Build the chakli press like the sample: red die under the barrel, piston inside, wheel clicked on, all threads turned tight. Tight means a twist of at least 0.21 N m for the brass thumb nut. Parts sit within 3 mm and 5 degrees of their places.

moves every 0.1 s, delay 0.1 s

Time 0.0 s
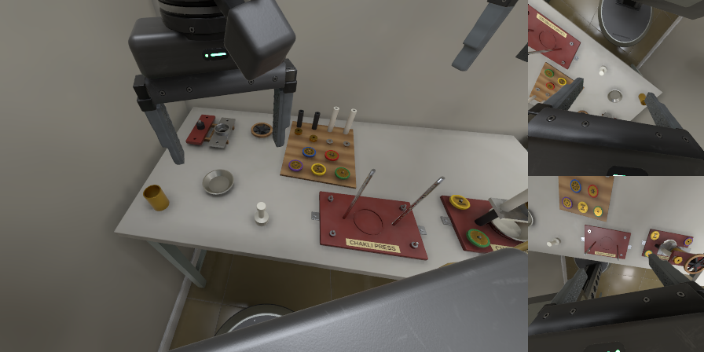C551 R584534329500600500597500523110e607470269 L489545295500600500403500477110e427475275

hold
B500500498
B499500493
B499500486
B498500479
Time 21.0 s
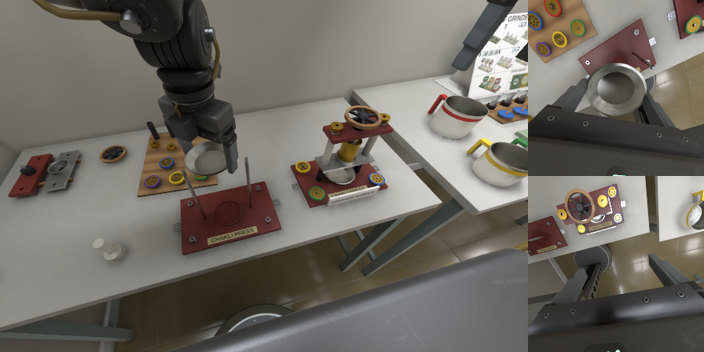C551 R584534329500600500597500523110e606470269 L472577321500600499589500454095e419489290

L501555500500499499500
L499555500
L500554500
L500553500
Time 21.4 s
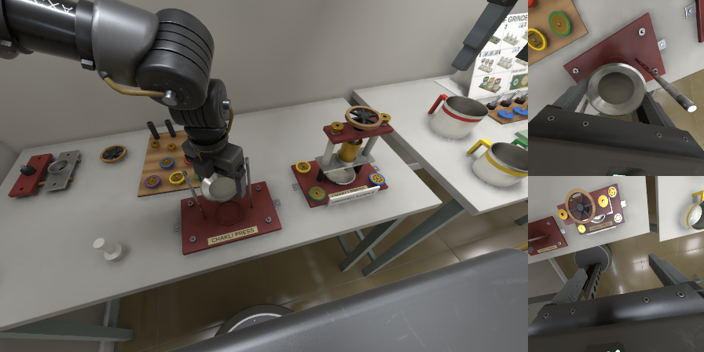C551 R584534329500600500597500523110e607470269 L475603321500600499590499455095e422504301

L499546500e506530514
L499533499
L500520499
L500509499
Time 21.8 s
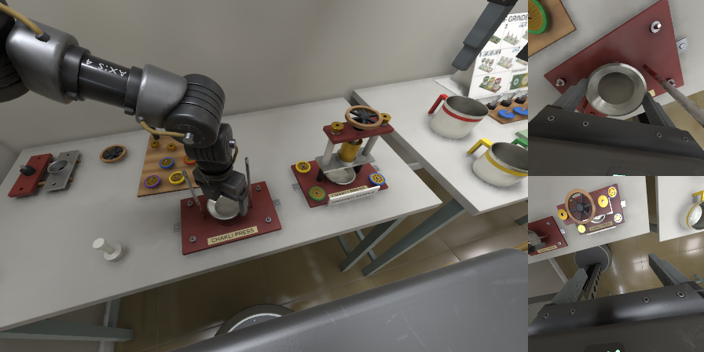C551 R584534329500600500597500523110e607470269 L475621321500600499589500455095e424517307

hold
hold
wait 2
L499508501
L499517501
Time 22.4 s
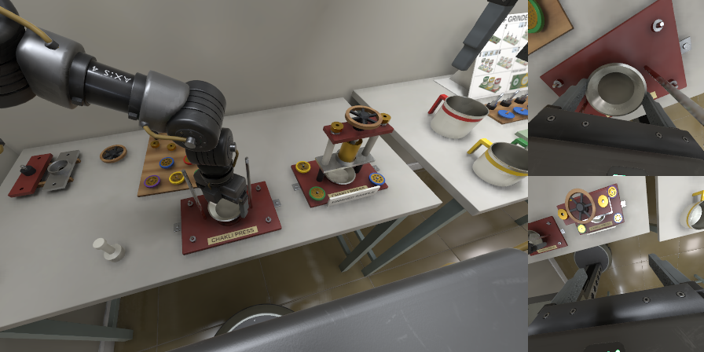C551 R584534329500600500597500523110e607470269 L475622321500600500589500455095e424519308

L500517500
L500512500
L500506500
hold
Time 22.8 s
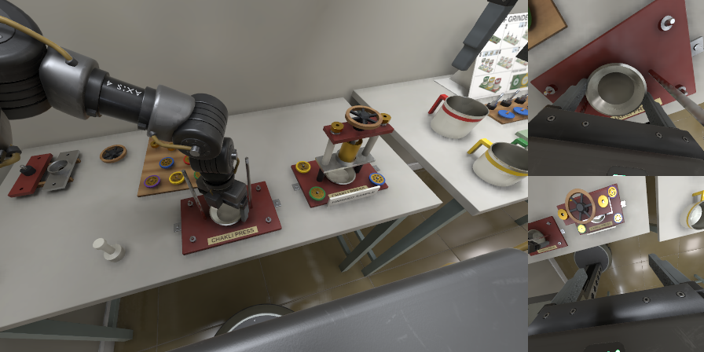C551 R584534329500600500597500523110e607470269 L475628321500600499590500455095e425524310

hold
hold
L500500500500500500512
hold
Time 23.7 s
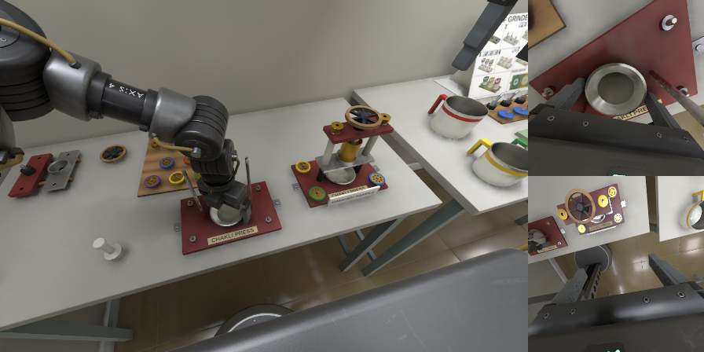C551 R584534329500600500597500523110e607470269 L475629321500600500589500455107e425525310

L500471500
L500458500
L499451499e496463484
L498450501500502500500
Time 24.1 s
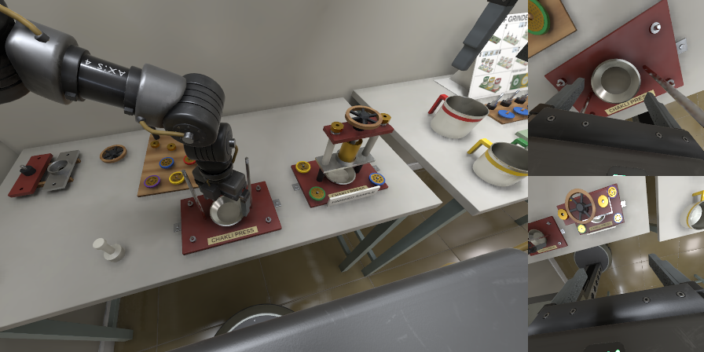C551 R584534329500600500597500523110e607470269 L475617321500600500589500455107e423516307

L494453509502508499500
L487460519504516498460
L478475530505522497460
L471490538505526496460
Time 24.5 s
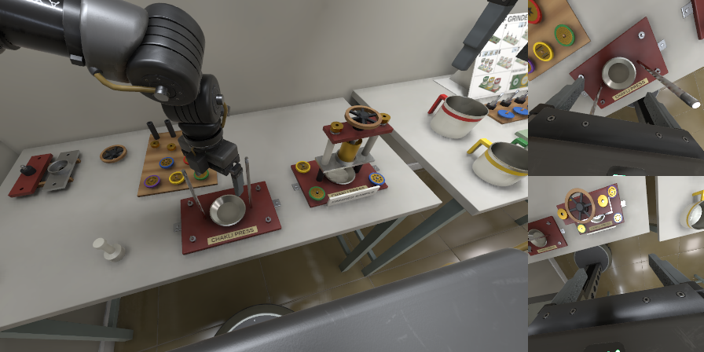C551 R584534329500600500597500523110e606470269 L472597325502600503583500445107e418502299

L469503541505527494500
L470512540505528493468e475513500
L473521537505528493500
L476527533505528494500
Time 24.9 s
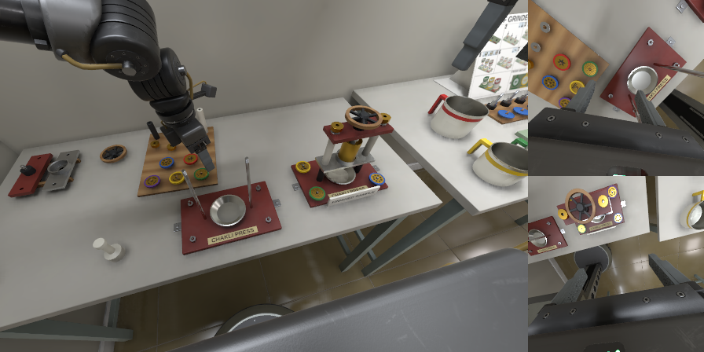C551 R584534329500600500597500523110e607470269 L460597342512599507556499417067e408504297

L481533526504525494500
L486535519502520495500
L492529511501513496500
L497518504501507498500e494520506
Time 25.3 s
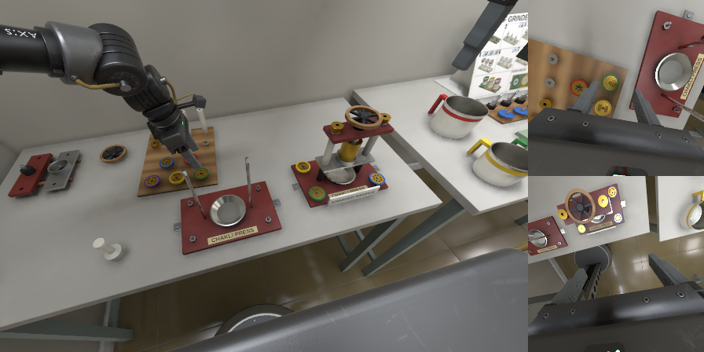C551 R584534329500600500597500523110e607470269 L451610354523597505522500403061e403515301

L499508500e494513503
hold
hold
hold
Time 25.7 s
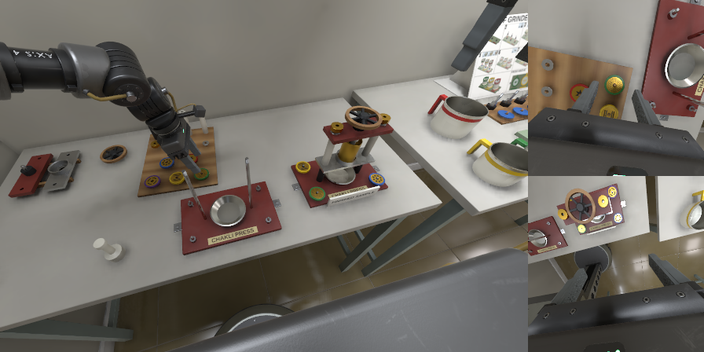C551 R584534329500600500597500523110e607471269 L450615355525597504516500401061e401521303

L501510500
L501521500
L500529500
L499530500
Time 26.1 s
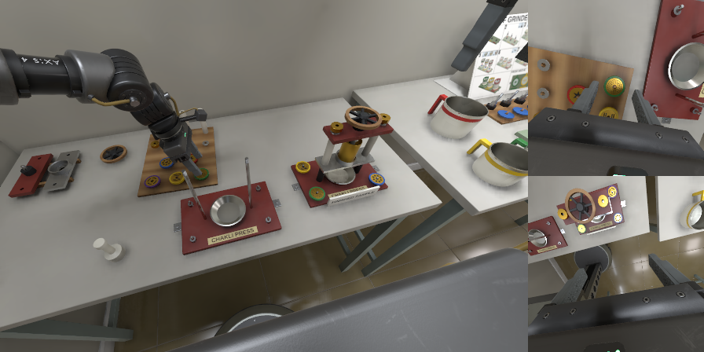C551 R584534329500600500597500523110e607471269 L451620355525597504516500401061e401524304

L500524499
L500515500
L500506500
hold
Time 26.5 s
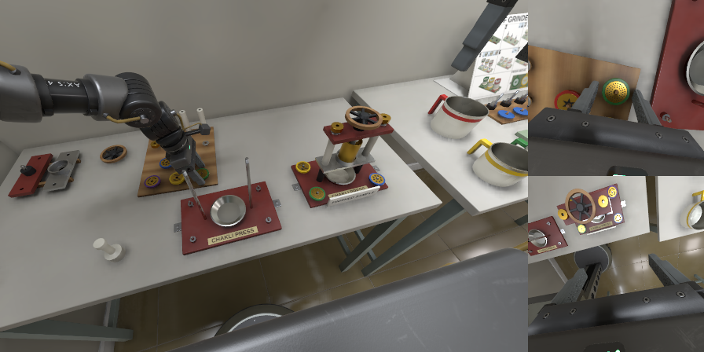C551 R584534329500600500597500523110e607471269 L451630355525597504516500401061e401531306

hold
L500500500500500500477
hold
hold
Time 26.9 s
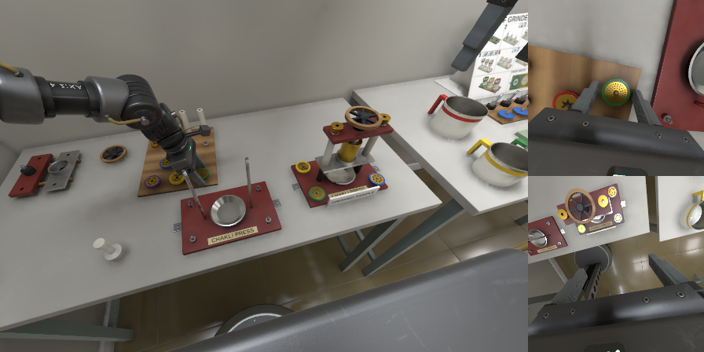C551 R584534329500600500597500523110e607471269 L451630355525597504516500401056e401532306

hold
hold
hold
L500491500
L499482499
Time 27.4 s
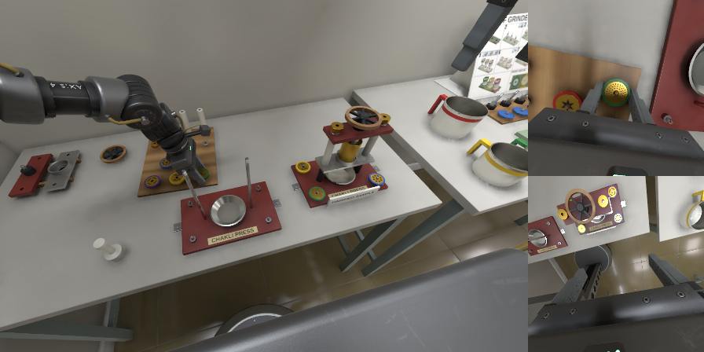C551 R584534329500600500597500523110e607471269 L451630355525597504516500401046e401532306

L495470494
L489463488
L480464477500499500500
L472470466
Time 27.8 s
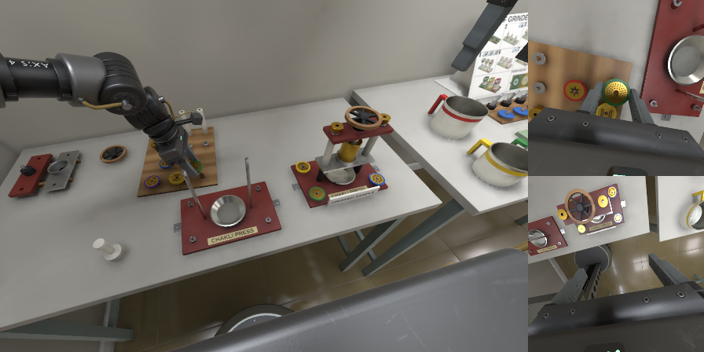C551 R584535329500600500597500523110e607471269 L447617351525597505516500401046e397523302

L471476457500498499500e462477467
L475482452
L487488448499498500500
L500492445
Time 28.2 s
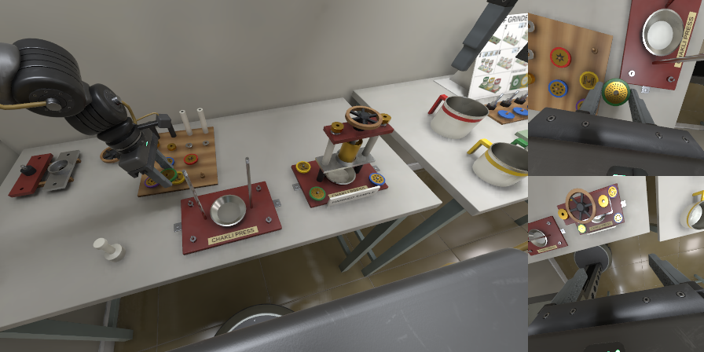C551 R584534329500600500597500523110e607471269 L436608333526596506519501402046e382514289

L516497448499498500500
L528502452e504493499
L536508457499499500500e518495512
L539514464499499500500e525501521
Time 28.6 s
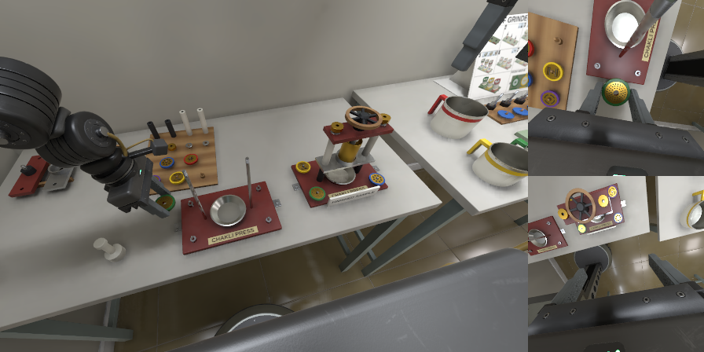C551 R584534329500600500597500523110e607471269 L444607311525597506522501402046e376510283

L530527475e523515527
L517537486500499500500
L506533495
L501522498
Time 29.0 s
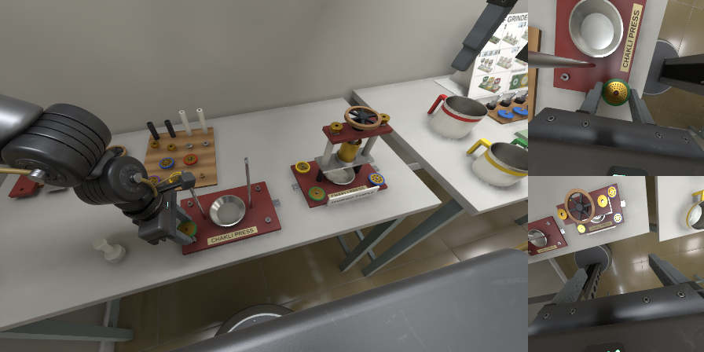C551 R584535329500600500597500523110e606471269 L454620302524597506523500403046e385515293

L499510500
hold
hold
hold
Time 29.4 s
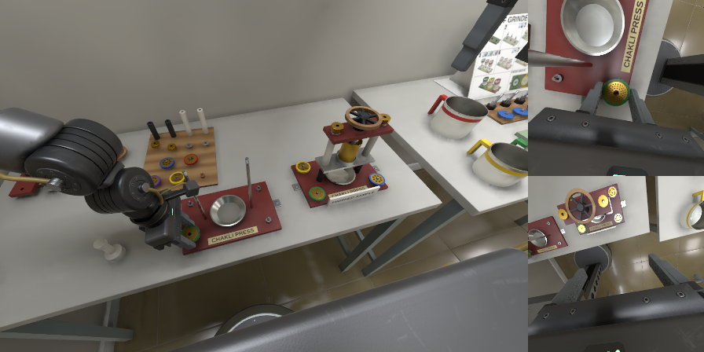C551 R584534329500600500597500523110e607471269 L454624302525597506523500403046e386521296

L500504500
L500509500
L500510500
L500508500
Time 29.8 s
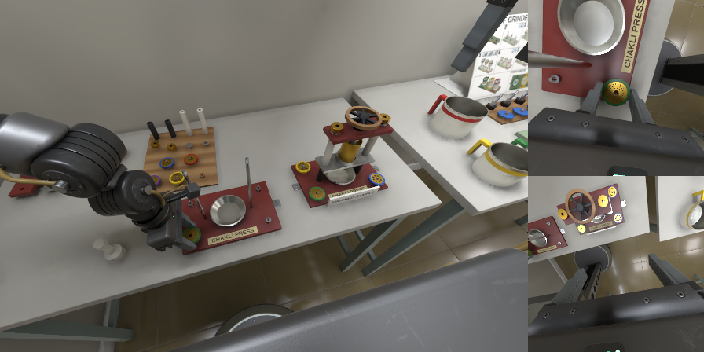C551 R584534329500600500597500523110e607471269 L454626302525597506523500403046e386523296

L500507499
L500506500
L500504500
hold
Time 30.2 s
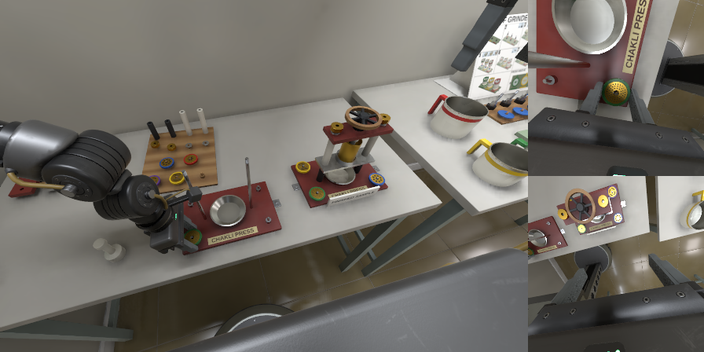C551 R584534329500600500597500523110e607471269 L454629302525597506523500403046e386526298

hold
hold
L500500500500500499513
hold
L499500500500500500500
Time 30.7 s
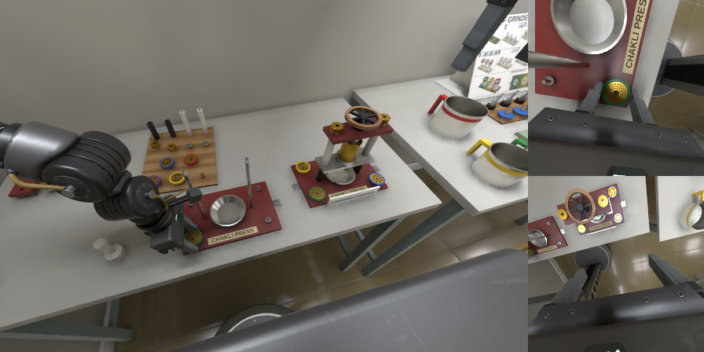C551 R584535329500600500597500523110e607471269 L454629302525597506523500403054e386527298

hold
L500495499
L500487499
L500475500e501475491
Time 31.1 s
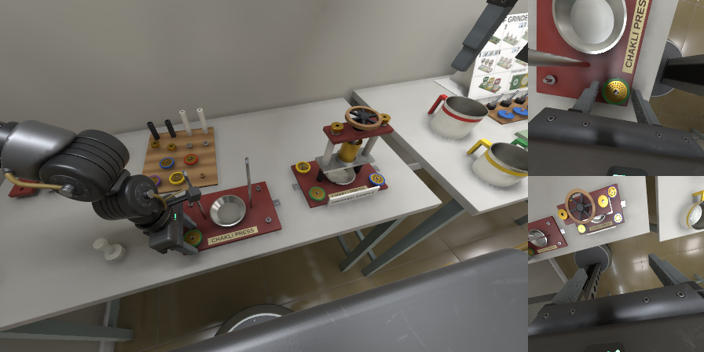C551 R584535329500600500597500523110e607471269 L454628302525597506523500403059e386526297

L500461501e500462484
L497455506500498500500
L491456516500493500500
L485464529500489500503
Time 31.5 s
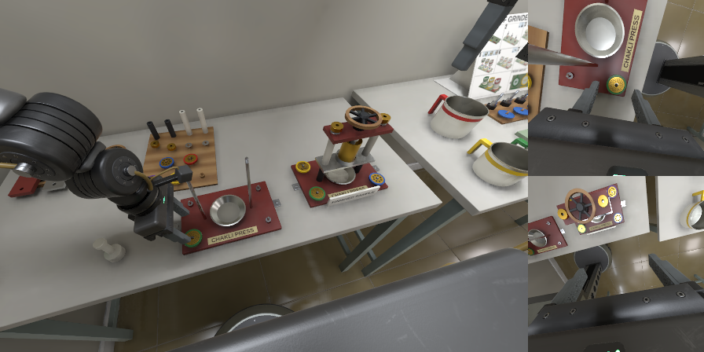C551 R584534329500600500597500523110e606470269 L453611304525597507526500403059e385512291

L479475540499487500500
L476485547499485500500e494495492
L475491549500484500500e499499498
L475495549501483500500e500503502
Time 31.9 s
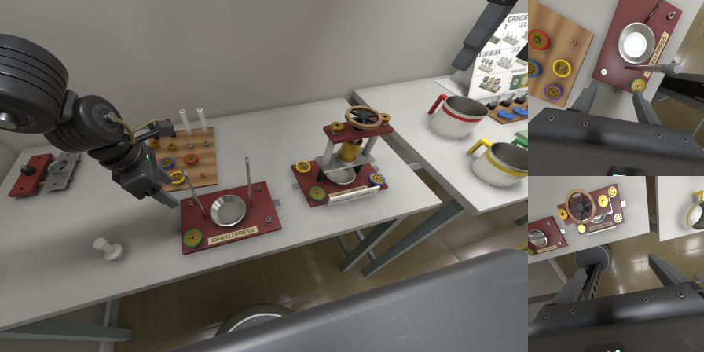C551 R584534329500600500597500523110e607470269 L445601321523597511545499411062e381506284

L475499548501483500500e502507506
L473503549500483500500e505510510
L473506549500483501500
L474510548501483501500
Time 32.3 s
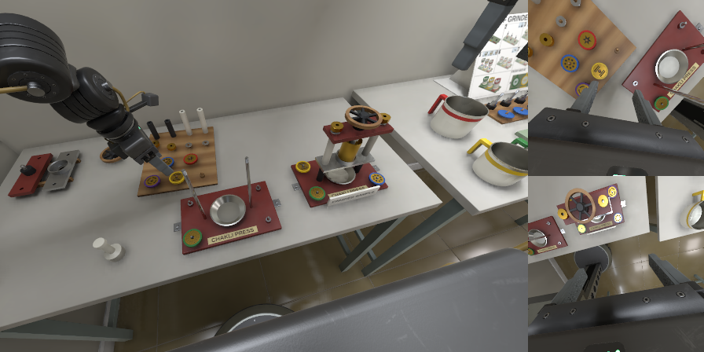C551 R584534329500600500597500523110e607470269 L434601343520597516566499425062e382509286

L475514548501484501500
L477518545501485500500
L479523540501487500500
L484525530501490501500e508528517
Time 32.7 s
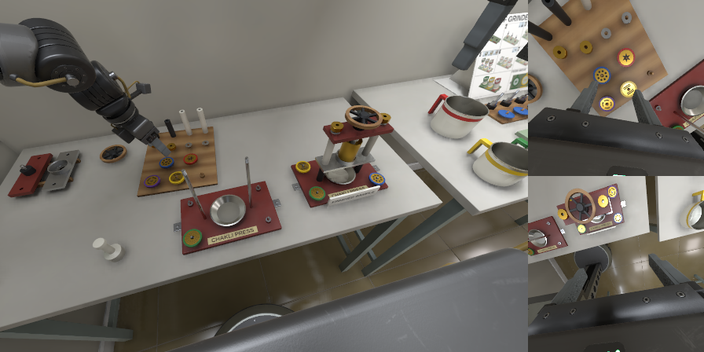C551 R584534329500600500597500523110e606470269 L423607363516597521582499442062e386516294

L491521516501494501500
L497515506
hold
hold
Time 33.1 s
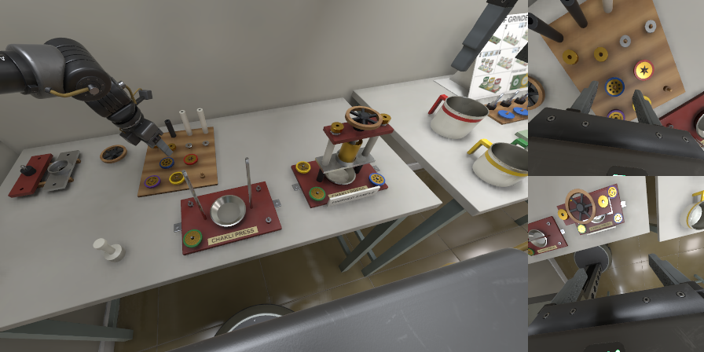C551 R584534329500600500597500523110e607471269 L420615369514597522586500448062e389526299

L500500500500499500500
hold
L500500500500500500500
L500505498
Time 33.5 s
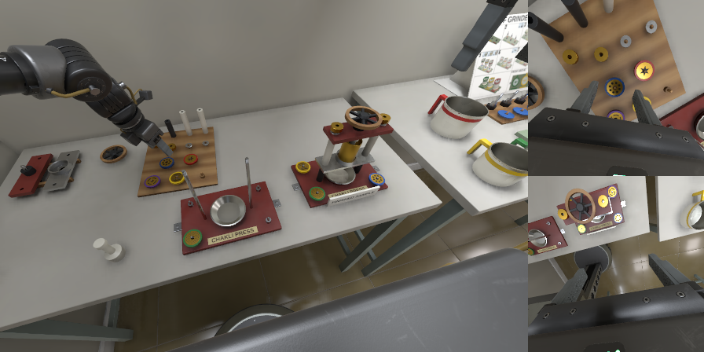C551 R584534329500600500597500523110e607471269 L420615369513597522586500449062e389526299

L499515496
L499525496
L499530498
L500528500
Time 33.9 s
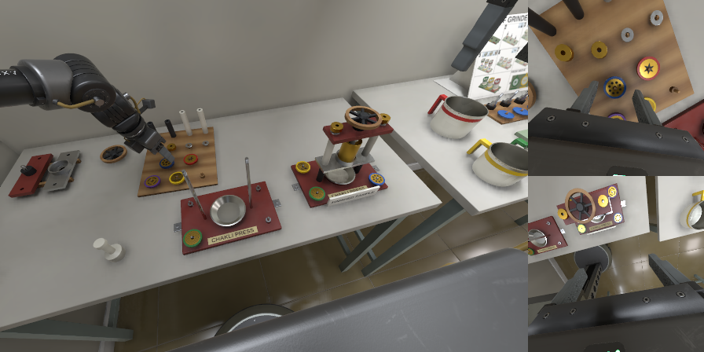C551 R584534329500600500597500523110e607471269 L419623368513597522586500449062e388529299

L500519500
L500510499
L500504499
hold
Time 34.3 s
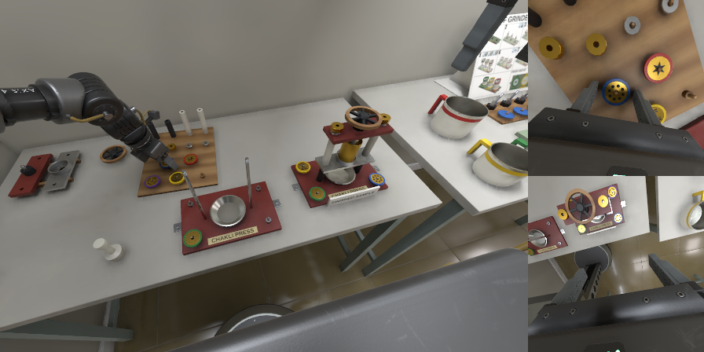C551 R584534329500600500597500523110e607471269 L419630368513597522586500449062e388535300

hold
L500500500500500500476
hold
L500499500
hold
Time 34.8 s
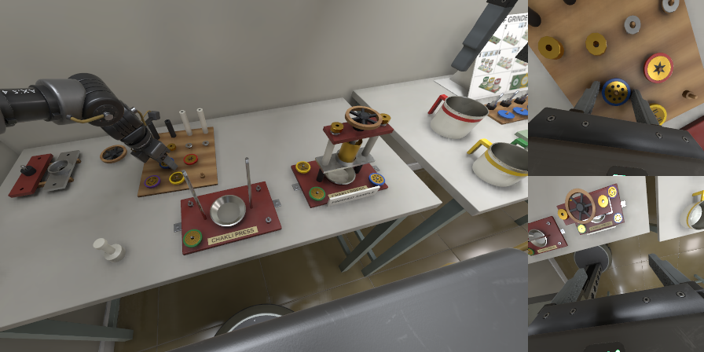C551 R584534329500600500597500523110e607471269 L419630368513597522586500449049e388536301

hold
hold
hold
L500500500500500500490
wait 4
L500492500
L500482500
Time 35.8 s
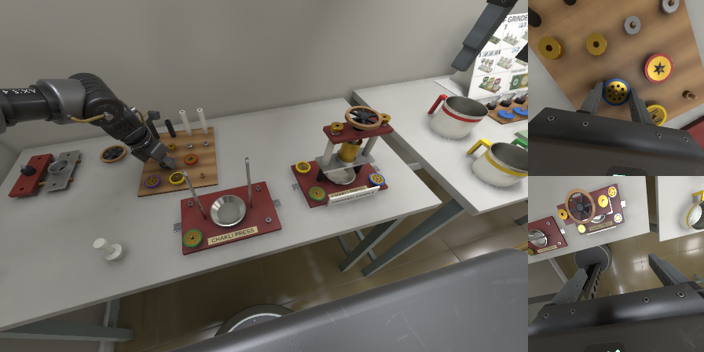C551 R584534329500600500597500523110e607471269 L419630368513597522586500449045e388536301

L500470500
L501460499
L501451499
L501447499
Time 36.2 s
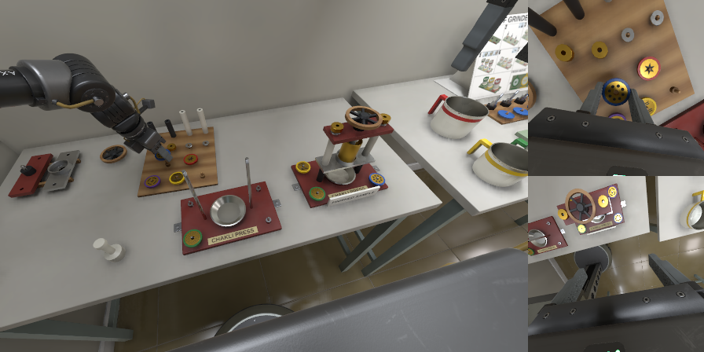C551 R584534329500600500597500523110e607471269 L420619368513596523586500449045e387528299

L505446497
L511448493
L521454486e509467489
L530458481500499500500
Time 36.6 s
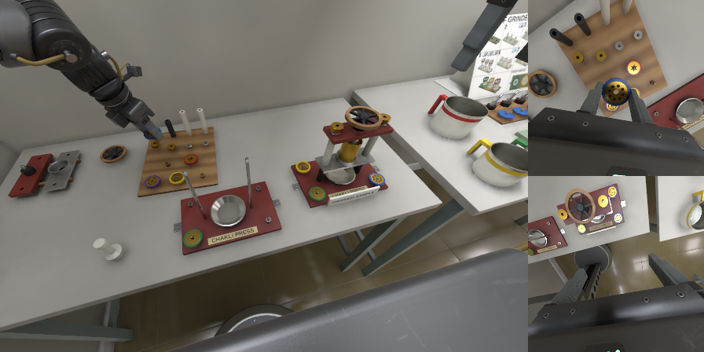C551 R584534329500600500597500523110e607471269 L422596366513597522586500449045e389514294

L537465477
L540471475499499500500
L543477474499499500500
L544482473
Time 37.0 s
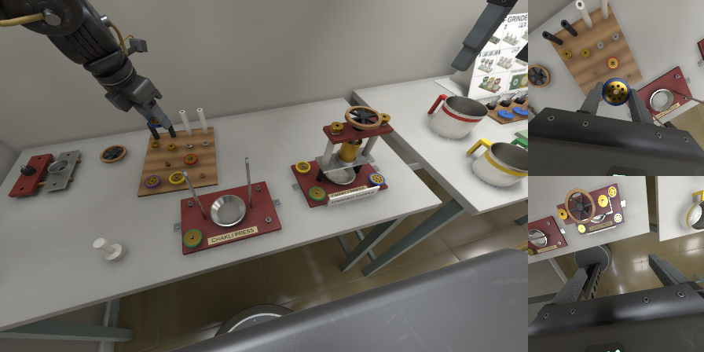C551 R584534329500600500597500523110e607470269 L434582358513596523587500450045e393503290

L546485472500499500500
L546487471500498500500
L547490470
L547493471499499499500e526487501
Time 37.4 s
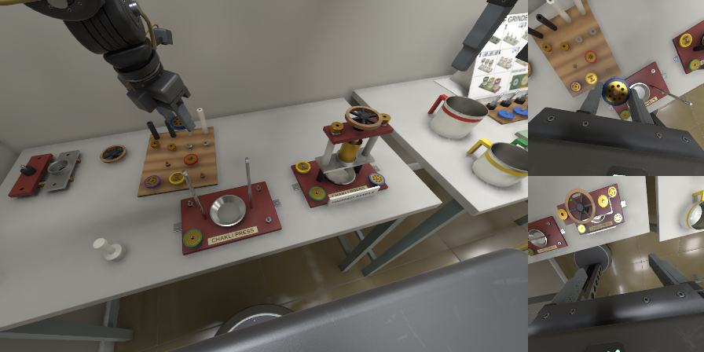C551 R584534329500600500597500523110e607470269 L456573345512597523588501452045e400496289

L546496471
L547498471500499500500
L547501471500499500500
L547504471
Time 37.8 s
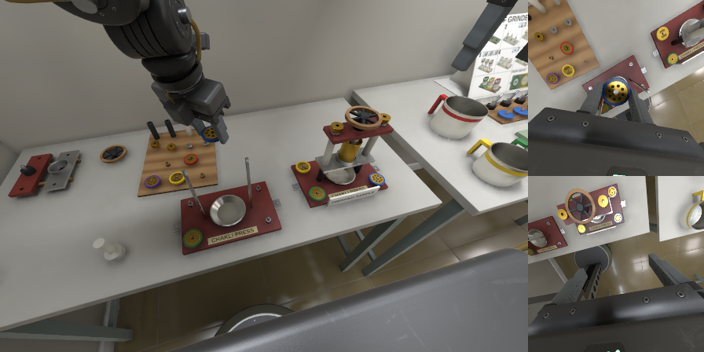C551 R584534329500600500597500523110e607470269 L476571332512597523588500453045e413491290

L546510471500499499500
L544516473
L535528478
L525539484499500500500
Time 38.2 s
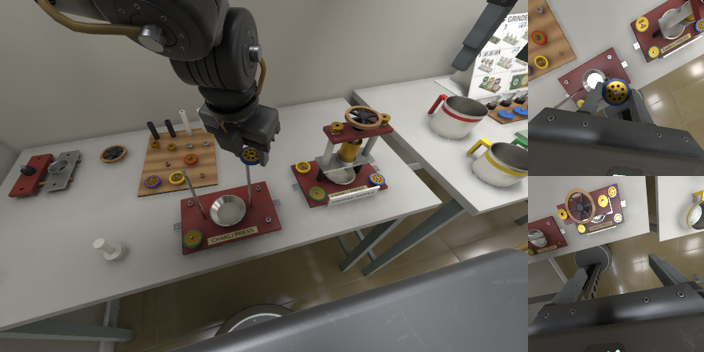C551 R584534329500600500597500523110e607470269 L496576319512596523589500455045e429491293

L512548492e522525517
L503554498
L499556500
L499554500
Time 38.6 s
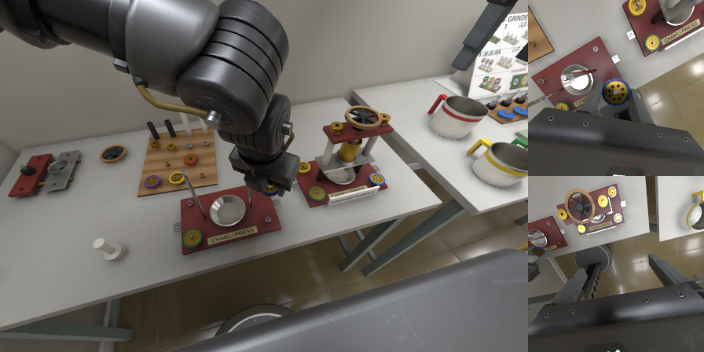C551 R584534329500600500597500523110e606470269 L503596315511597522589500455045e439502300

L499551500
L500546500
L500533499
L499520499e507512503
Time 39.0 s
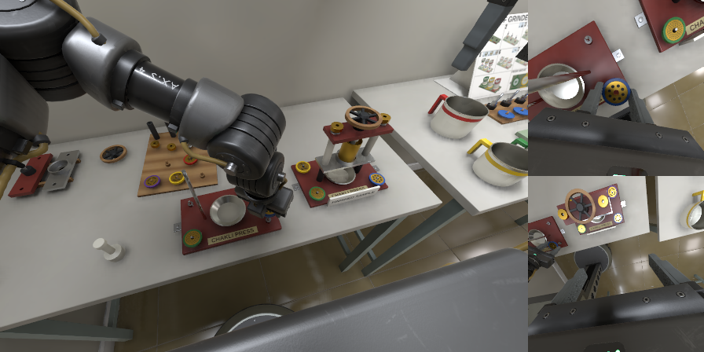C551 R584534329500600500597500523110e607470269 L502618315512597522589500455045e443519308

L499508499e503504501
L500502500e501501500
hold
hold
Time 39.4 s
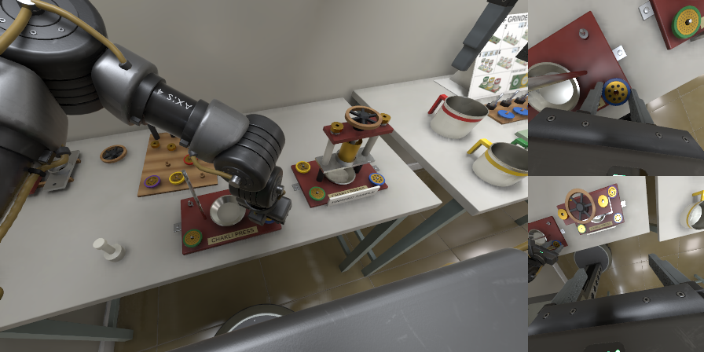C551 R584534329500600500597500523110e607470269 L502624315512597523589500455045e444522309

L499503500
L499508499
L500509499
L500508500
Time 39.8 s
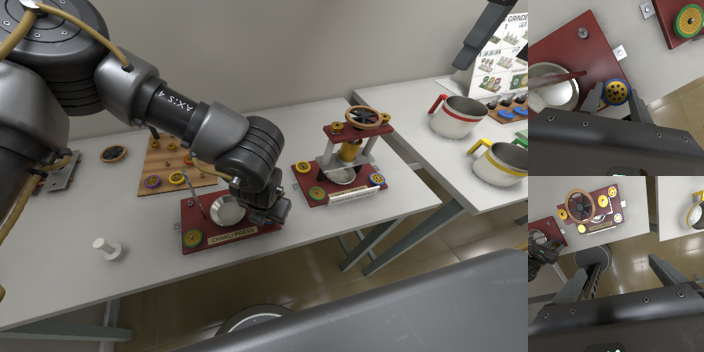C551 R584534329500600500597500523110e606470269 L502625315512597523589500455045e445523309

L500507500
L500507500
hold
hold
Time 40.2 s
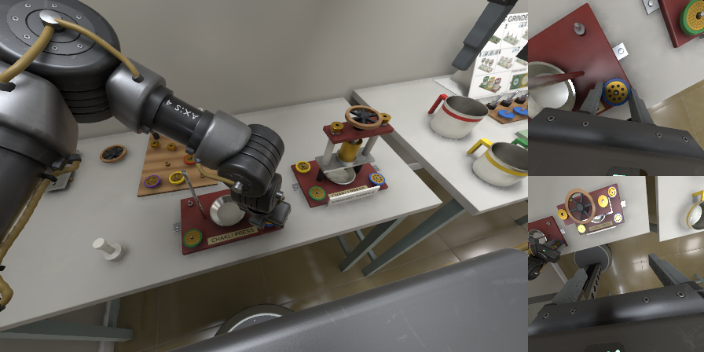C551 R584534329500600500597500523110e606470269 L502629315512597523589500455045e445526310

hold
L499500500501499500514
hold
L500500499500500500500
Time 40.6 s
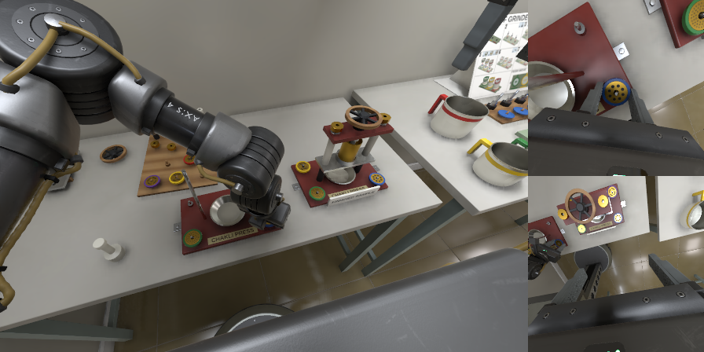C551 R584534329500600500597500523110e606470269 L502629315512597523590500456046e445526310

hold
L500500500
hold
L500496500
L500488500
L500476500
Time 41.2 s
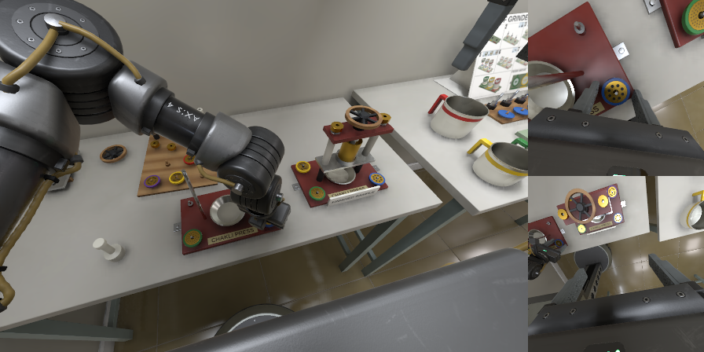C551 R584534329500600500597500523110e606470269 L502629315512597523589500455059e445526310

L500462500
L493457496500502500500
L482458490500504500500
L470466485500507500503e465469487
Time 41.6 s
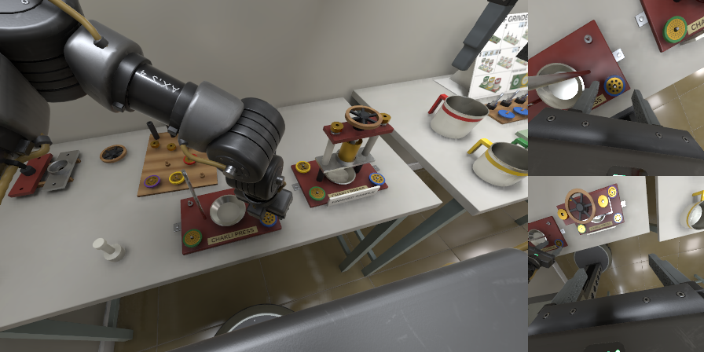C551 R584534329500600500597500523110e606470269 L501614314512597523589500454059e441515307

L460475481500508500500
L454483480499509500500
L452488481499510500500
L451492484500511500500
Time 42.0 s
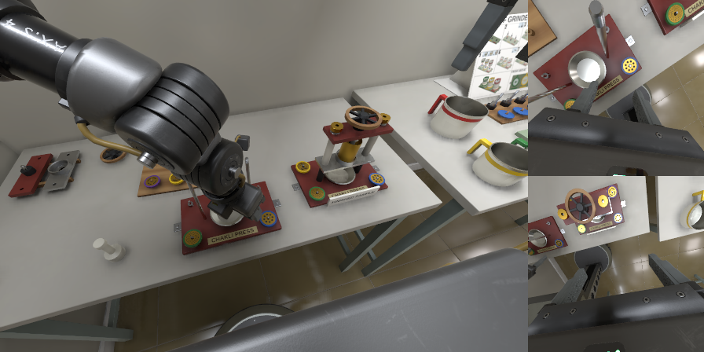C551 R584534329500600500597500523110e607471269 L486603307515596522583500445062e423505302

L449494488500511501500e440498480
L448496495499511501500e438504476
L449498502499512500500e435511473
L451500512500512500500
